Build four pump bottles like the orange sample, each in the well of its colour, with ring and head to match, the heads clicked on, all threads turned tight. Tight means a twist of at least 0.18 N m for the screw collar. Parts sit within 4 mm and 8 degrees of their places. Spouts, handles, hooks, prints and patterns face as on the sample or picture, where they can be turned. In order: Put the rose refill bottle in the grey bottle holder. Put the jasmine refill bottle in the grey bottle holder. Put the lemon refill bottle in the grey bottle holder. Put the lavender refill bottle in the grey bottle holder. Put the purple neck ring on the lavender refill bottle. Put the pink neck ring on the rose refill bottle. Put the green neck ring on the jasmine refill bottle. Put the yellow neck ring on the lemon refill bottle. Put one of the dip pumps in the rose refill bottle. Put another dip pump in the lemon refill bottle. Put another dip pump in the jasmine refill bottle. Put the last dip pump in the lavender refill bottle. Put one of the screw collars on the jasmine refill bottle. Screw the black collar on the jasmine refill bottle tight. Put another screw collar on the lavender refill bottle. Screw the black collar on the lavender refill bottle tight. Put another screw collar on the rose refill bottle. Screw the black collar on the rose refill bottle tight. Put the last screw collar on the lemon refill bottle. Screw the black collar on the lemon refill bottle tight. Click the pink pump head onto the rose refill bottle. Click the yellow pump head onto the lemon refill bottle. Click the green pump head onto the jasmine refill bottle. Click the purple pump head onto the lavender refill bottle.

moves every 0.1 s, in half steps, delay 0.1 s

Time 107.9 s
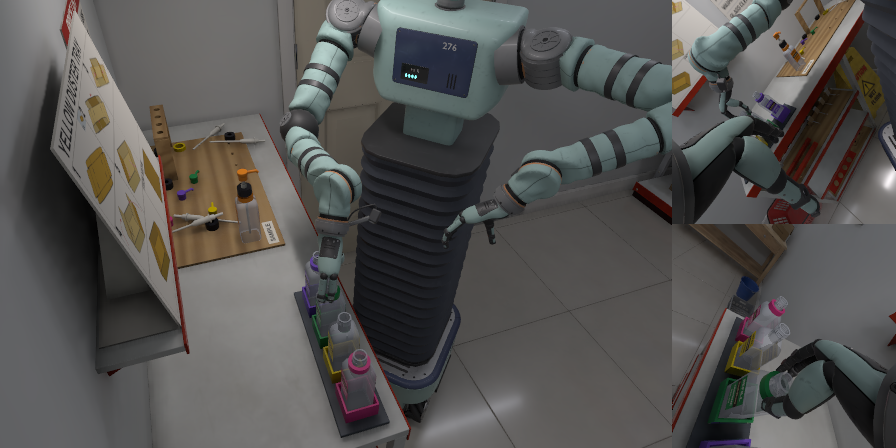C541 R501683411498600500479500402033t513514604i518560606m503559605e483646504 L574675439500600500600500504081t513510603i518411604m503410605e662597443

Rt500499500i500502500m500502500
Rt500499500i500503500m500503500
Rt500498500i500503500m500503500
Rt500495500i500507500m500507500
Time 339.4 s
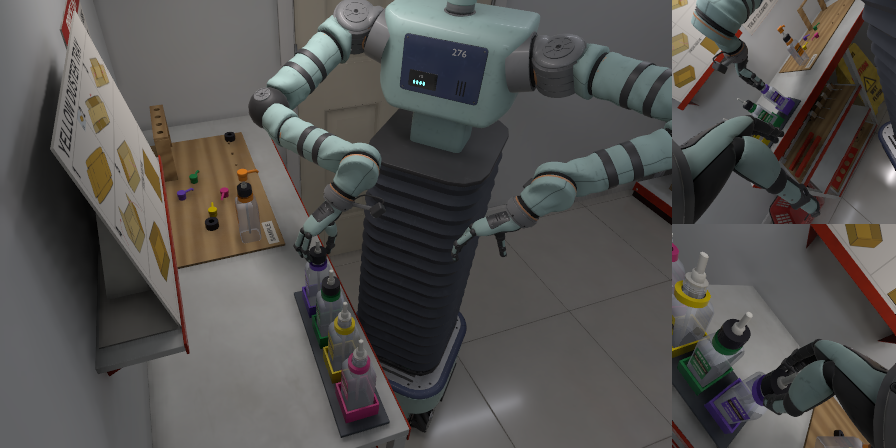C541 R495677431500600500408500460030t512518605i518561605m504560606e467630498 L578675429500600500600500504081t513510603i518411604m503410605e665596434

Rt502506499
Rt501507499i500495499m500498499
Rt501508499i500494499
hold
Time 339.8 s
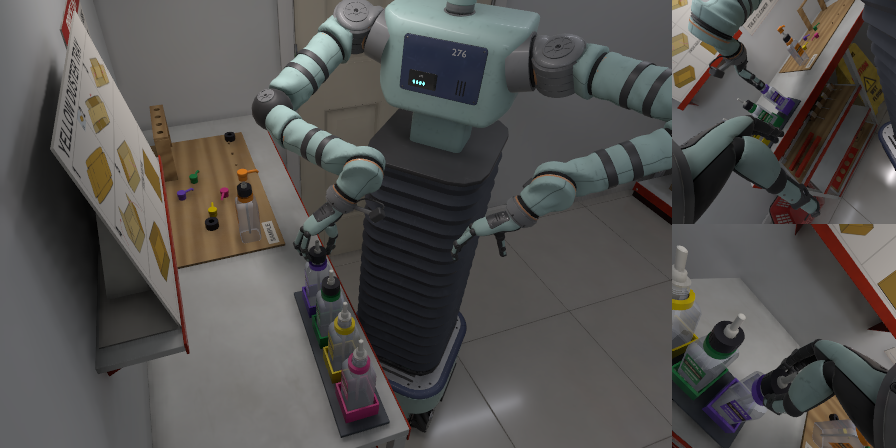C541 R495677431499600500406499466030t513518604i518561606m504560605e469630497 L577675429500600500600500503081t513510603i518411604m503410605e665596434

Rt501503500i500498500m500499500
Rt500499500i500501500m500501500
R500498503500498500500t500499500i500501500
R500498503500492500500t500498500i500502500m500502500
R500496503500476500500t500498500i500503500m500503500
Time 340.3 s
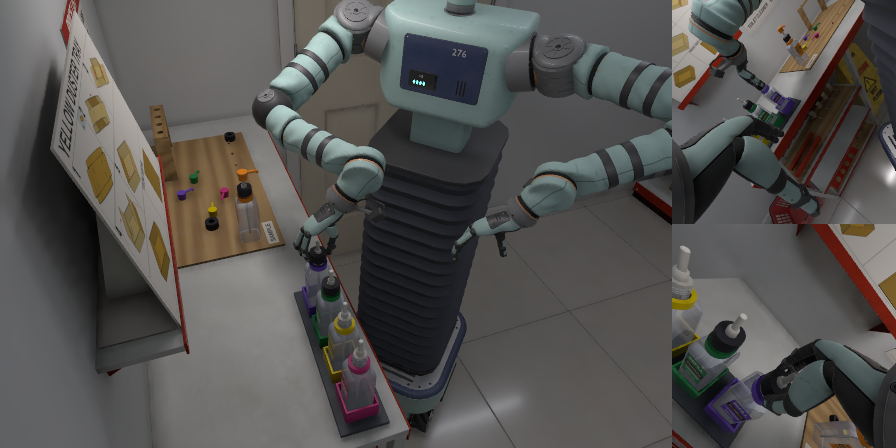C541 R495677431499600501407499464032t513517605i518562606m503561605e469630497 L578675429500600500600500504081t513510603i518411604m503410605e665596434

R498496504499454498500t500496500i500504500m500505500
R498498504499432498500i500504500e456496541
R500498503500414500500
R500498503500404500500i499501500
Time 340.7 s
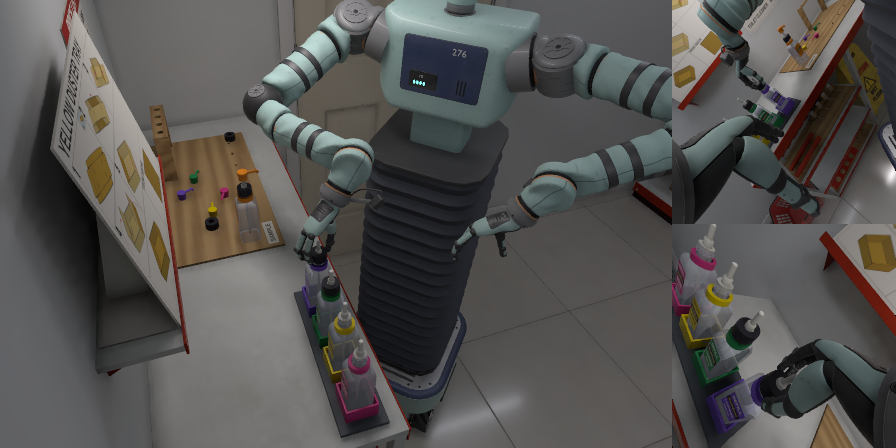C541 R495677431499600500429500430040t513514605i519566606m503566605e463630503 L578675429500600500600500504081t513510603i518411604m503410605e665597434

R500496503500402497500t500499500
R500496503500402497500
R500498503499404498500
R498498501499410498500
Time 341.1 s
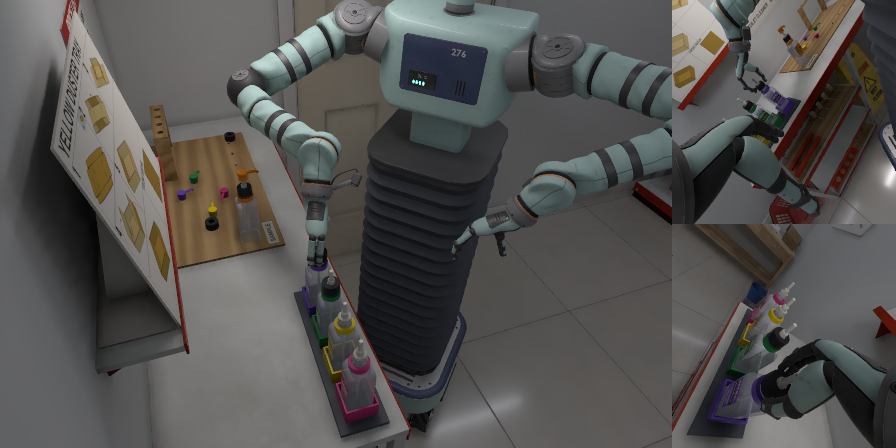C541 R495677432499600500496500400041t513513605i518567606m503566605e453626513 L577675430500600500600500504081t513510603i518411604m503410605e665597434

R498496501500416497500
R500496500500418497500
R500496500499418498500
R501496502500412500500
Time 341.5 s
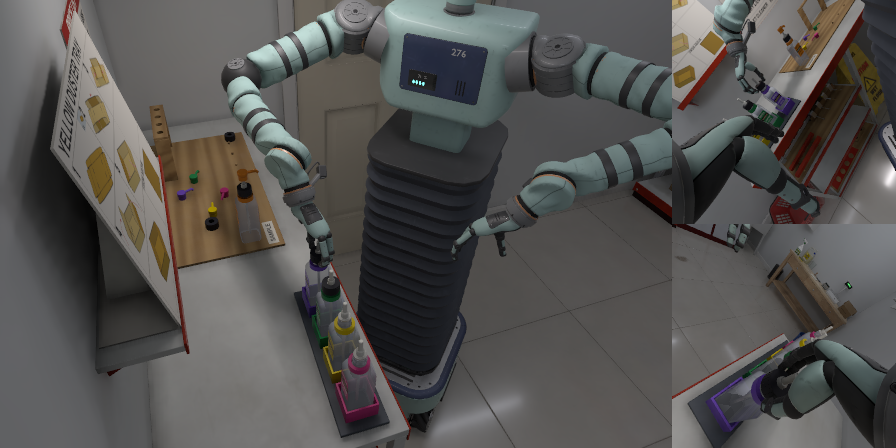C541 R495678431499600500558500418041t513513605i518567606m503566605e450621515 L577675429500600500600500504081t513510603i518411604m503410605e665597434

R501496502500406500500
R503496503502404499500
R503496503500402500500
R503496503499410498500
